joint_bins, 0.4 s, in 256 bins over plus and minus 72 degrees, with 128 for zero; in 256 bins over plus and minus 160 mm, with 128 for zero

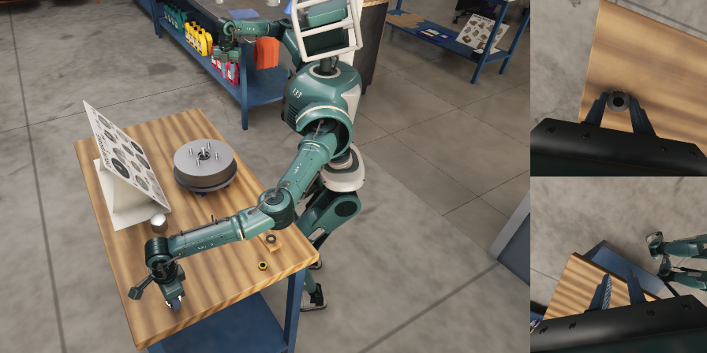R joints 112 75 -95 111 -78 103 -37, 385 -359 206, 0 1 -100, -97 26 1, 26. L joints 77 65 -86 49 91 -81 18, 474 604 21, 0 -1 -100, 57 -82 1, 39. Torso joints 381. Base. Camera 223 1134 947, 0 -75 -67, -100 -1 1

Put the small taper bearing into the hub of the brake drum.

128 128 128 128 128 128 128 60 130 131 129 134 127 126 132 1 128 128 128 128
